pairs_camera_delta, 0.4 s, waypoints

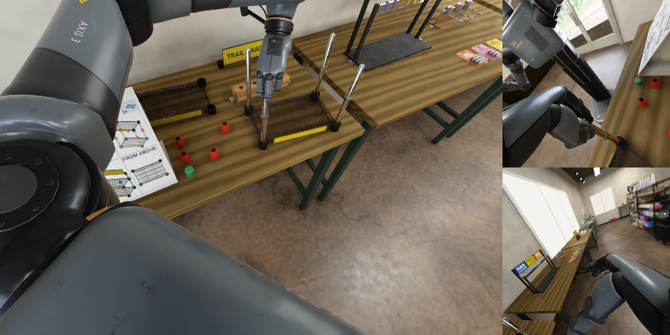R 500 8 268, -26 -40 88, 95 -26 16, 96, tips 17 -13 122, 29 106 123, 6 107 125, -18 107 121. L 38 -200 603, 1 51 86, 17 -85 50, 6, tips 17 -34 123, 24 -56 124, 6 -58 124, -14 -42 57. Base. Camera 642, 0 -53 -85

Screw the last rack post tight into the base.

R: position x=-1 y=+1 z=-1 rotation rx=+0.1 ry=+0.0 rz=+0.0 | L: position x=-1 y=-1 z=+0 rotation rx=+0.9 ry=+15.9 rz=+27.9 grip=+3 thumb thumb_x=+0 thumb_y=+2 thumb_z=+0 index index_x=+0 index_y=-2 index_z=+0 middle middle_x=+0 middle_y=-2 middle_z=+0 ring ring_x=+0 ring_y=+1 ring_z=+0 | base forward=+0 left=+0 turn_left=+0.0
